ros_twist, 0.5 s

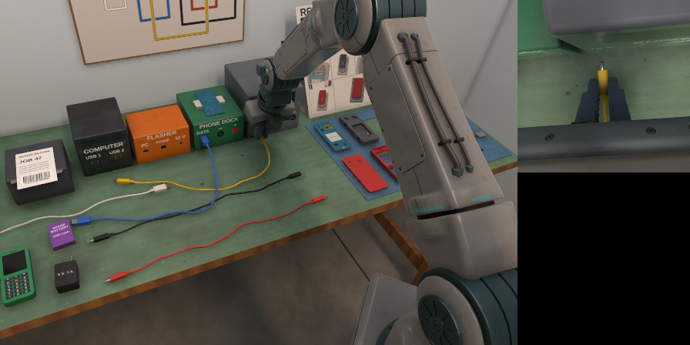R 511 -482 48, 24 -22 -95, -68 -73 0, 10. Base. Camera 217 328 718, 25 -69 -68, -92 -39 5

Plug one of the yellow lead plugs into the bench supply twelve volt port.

twist: {linear: {x: 0.015, y: -0.016, z: 0.002}, angular: {x: -0.02, y: 0.00, z: 0.00}}
gripper: {position: 0.000}
cmd_vel: {linear: {x: 0.000, y: 0.000}, angular: {z: 0.000}}
